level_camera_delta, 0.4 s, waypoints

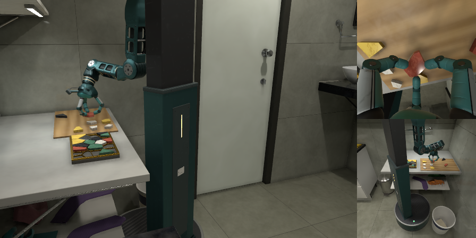R -449 412 1418, 0 100 1, 44 -1 90, 39, tips 0 -27 137, 24 14 136, -25 14 137. Base. Camera 470, 0 29 96, 100 -1 0

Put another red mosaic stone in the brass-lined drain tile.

R545500349499513501485t500505497i495497497m508495496 B500500500
